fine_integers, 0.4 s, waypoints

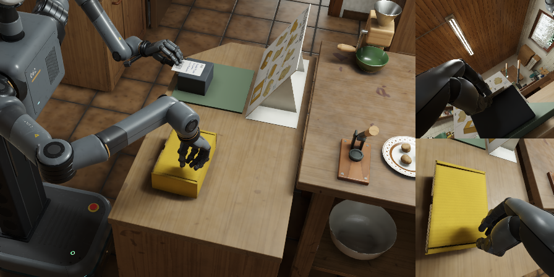R 612 -113 932, -23 -26 -94, 58 74 -34, 12, tips 17 33 123, 25 61 125, 6 61 125, -14 62 121. L 443 409 889, 88 -26 -39, -37 12 -92, 0, tips 17 -38 123, 24 -53 125, 6 -53 125, -13 -51 121. Base. Camera 861 -1195 2179, -12 69 -72, 98 21 4
61245,-11295,93247,-9774,-28002,4867,1223,1678,3258,12340,2479,6121,12460,560,6141,12460,-1388,6158,12081,44303,40937,88852,-13023,17461,-11503,0,1676,-3830,12296,2399,-5273,12452,560,-5280,12515,-1294,-5124,12113,0,0,0

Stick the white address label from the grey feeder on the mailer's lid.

61273,-11285,93251,-9807,-28008,4891,1220,1667,3263,12342,2470,6128,12458,560,6171,12458,-1415,6148,12084,44151,41212,89579,-13091,17464,-11452,0,1780,-4756,11988,2314,-4704,12283,560,-4994,12372,-1318,-4985,12109,6,2,1
